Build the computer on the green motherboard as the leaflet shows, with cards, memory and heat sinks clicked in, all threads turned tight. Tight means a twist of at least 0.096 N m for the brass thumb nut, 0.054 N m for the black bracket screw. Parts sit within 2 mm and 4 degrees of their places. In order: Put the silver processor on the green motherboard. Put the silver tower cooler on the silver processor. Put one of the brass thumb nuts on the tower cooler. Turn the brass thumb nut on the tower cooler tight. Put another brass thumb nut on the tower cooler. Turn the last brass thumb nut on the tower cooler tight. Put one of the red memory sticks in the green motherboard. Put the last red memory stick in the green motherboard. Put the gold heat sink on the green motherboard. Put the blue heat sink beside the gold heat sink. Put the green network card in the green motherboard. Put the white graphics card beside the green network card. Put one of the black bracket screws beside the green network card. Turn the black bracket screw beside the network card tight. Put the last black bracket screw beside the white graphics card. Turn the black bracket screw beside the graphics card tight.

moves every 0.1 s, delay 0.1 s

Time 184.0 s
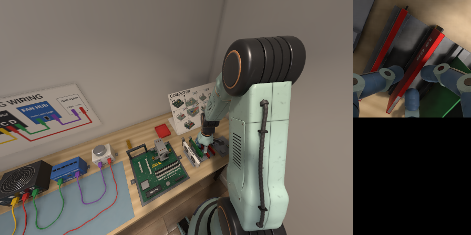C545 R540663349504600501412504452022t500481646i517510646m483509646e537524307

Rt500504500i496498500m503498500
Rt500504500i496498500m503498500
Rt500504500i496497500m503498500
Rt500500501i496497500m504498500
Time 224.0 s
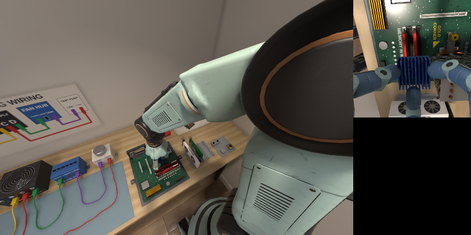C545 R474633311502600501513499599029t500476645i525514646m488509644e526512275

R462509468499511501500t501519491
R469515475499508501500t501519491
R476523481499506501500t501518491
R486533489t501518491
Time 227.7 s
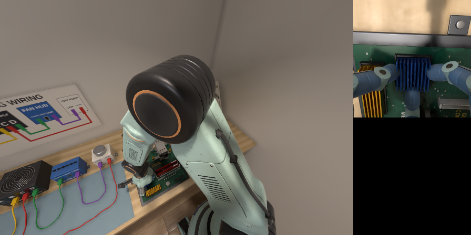C545 R459667299497600499499501600028t500475645i522515644m487508643e497526286

hold
hold
R499505500
R499502500
R499500500
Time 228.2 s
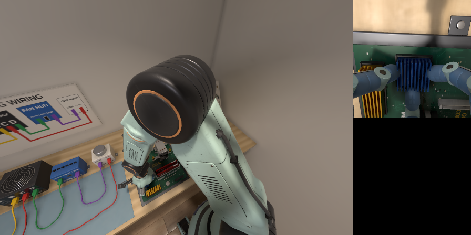C545 R459666299497600499499501600028t500476645i522515644m488508642e498526286

R499497500
hold
hold
Rt500514495i482487492m512493493
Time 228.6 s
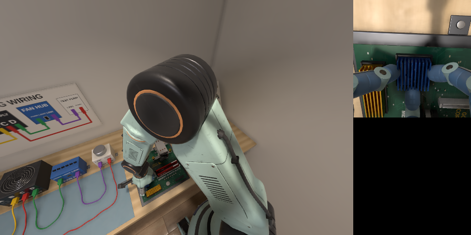C545 R460666299498600499499501600028t500476645i522516645m487508643e498526286

Rt500505499i494495498m504497498
Rt500499500i501500500m499500500
Rt500497500i503501500m498502500
Rt500496500i504502500m496502500
Rt500492500i508503501m486508502
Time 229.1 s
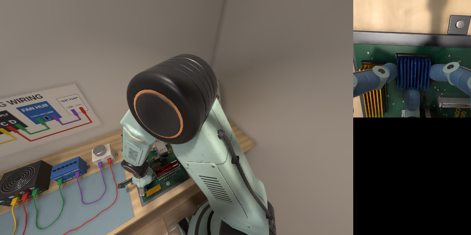C545 R459666299498600499499501600033t500473646i524517645m485509644e498526286

Rt500492500i506502501m486508502
Rt500495501i503499501m489506502
Rt500495501
hold
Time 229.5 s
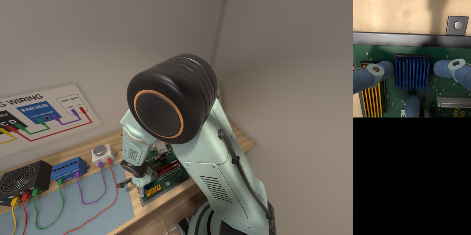C545 R459666299498600499499501600050t500468645i530519646m472516645e498526286

Rt500495502
Rt500494502
Rm499500501
R501500499t500503501i495497500m504498501
R501498499t500511500i490494500m510494500
R501494499t500512500i490494500m511494500
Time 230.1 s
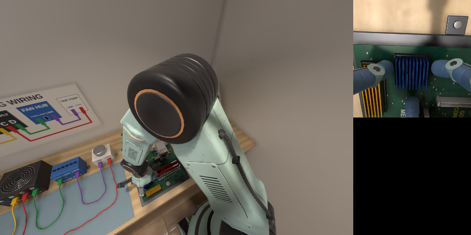C545 R459665299498600499500501600048t500469647i528516646m472516647e499526286

R500486500t500505500i496497500
R502478502500498500500t500510495i486491493m512493494
R509473506500492500500t500516493i480488490m517490491
R518470511500486499500t500515494m515491492
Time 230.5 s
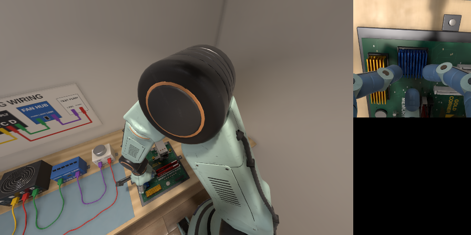C545 R460658299498600499497501600020t500481644i516509644m486508644e503523284

R527471517501478499500t500495503i505503504m495503504
R535472523501471500500t500503499i495498499m506497498
R541473526501467500500t500492505i509505506m491506506
R532479520501473499500t500495503i506504504m493504504
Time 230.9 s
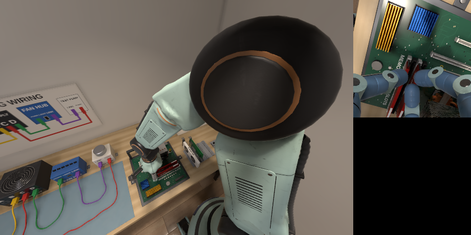C545 R473645308497600499461500592004t500488643i508505642m493504642e518515280

R515490509
R503498503500497499500
R499501501
hold
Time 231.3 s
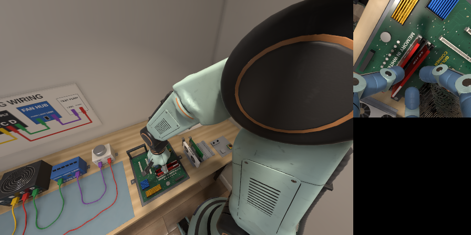C545 R479641312498600499446500584021t500481647i516509646m484509646e526513277

hold
R503498502500497500500
R508497505500493500500
R519497512500485500500
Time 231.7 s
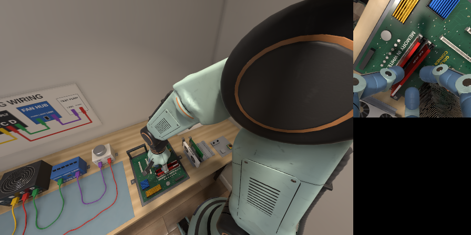C545 R480641312498600499443500582021t500481647i516510646m484509646e526513277

R529500518501477500500
R538504524501469500500
R545507529501463499500
R548508531501461499500
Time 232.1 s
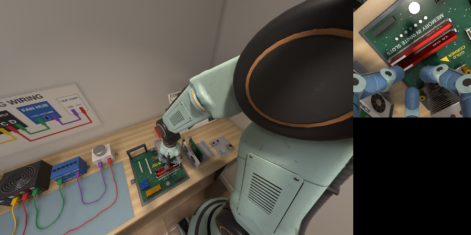C545 R494641321498600499416499554021t500481647i516510646m484509646e529512278

R548509531501460499500
R549509530502460499500
R548509529502461499500
R545508529501463499500
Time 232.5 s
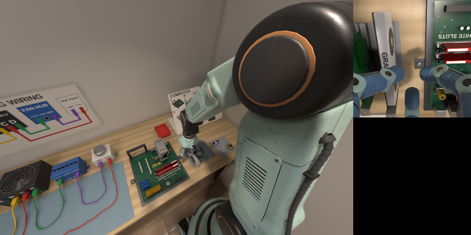C545 R517646335498600499400498491021t500481647i516510646m484509646e533514285

R541507527501467498500
R530506519501476498500
R519504512501484499500
R509502505501492499500
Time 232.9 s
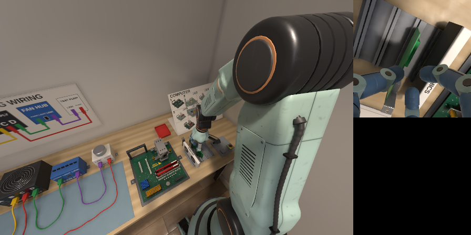C545 R531648344499600499411499455021t500481647i516510646m484509646e535516292

R503500502
hold
hold
R499506501
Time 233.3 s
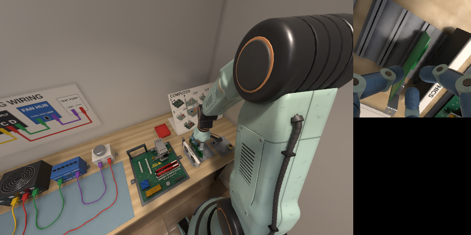C545 R532648344500600500412500453021t500481647i516510646m484509646e535516292

R499511501
R499516500
R499519500
R499515500
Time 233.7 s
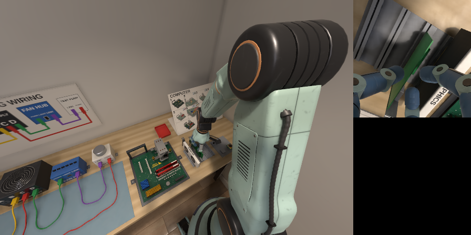C545 R531653345500600500412500453021t500481647i516510646m484509646e535518296

R500508500
R500504499
hold
R500500500
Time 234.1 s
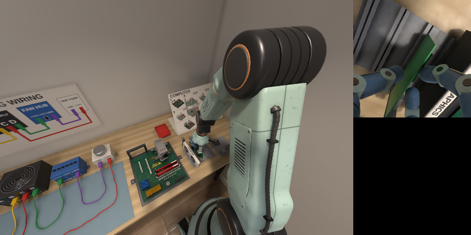C545 R531657345500600500412500453021t500481647i516510646m484509646e534520300

hold
Rt500505500i496497500m504498500
hold
Rt500505500i496497500m504498500
Rt500505500i496497500m504497500
Rt500505500i496498500m504497500
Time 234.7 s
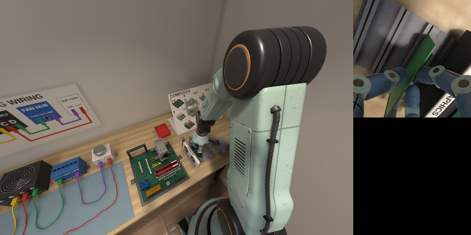C545 R531657345500600500412500453012t500486647i512507647m488507647e534520300

Rt500505500i495498500m504497500
Rt500505500i495497500m505497500
Rt500500499i495497500m505497500
Rt500502499i498498499m502498499
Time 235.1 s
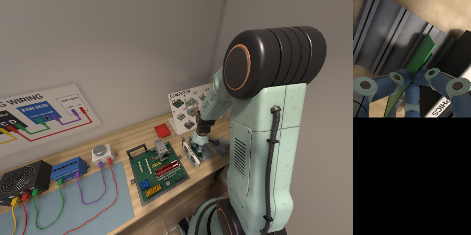C545 R531657345500600500412500453004t500490647i508505647m491505647e534520300

Rt500514492i485491489m515491489
Rt500525484i473484476m527484476
Rt500531477i466480465m534480465
Rt500530478
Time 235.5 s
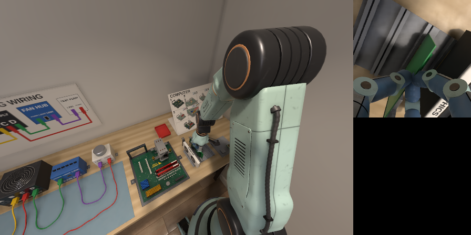C545 R531657345500600500412500453000t500492646i505504646m494504646e534520300

Rt500529479m533480467
Ri468480467
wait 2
R500497500
R500493500
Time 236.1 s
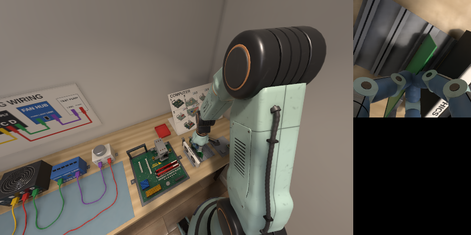C545 R531657345500600500412500453000t500493646i505504645m495504646e534520300

R500486500
R500480500
R499472500
R497467499
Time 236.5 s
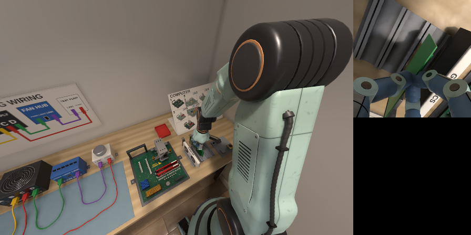C545 R531650345500600500412500453000t500493646i505504645m495504646e535517295

R490466497
R482467495
R472471493
R463472490
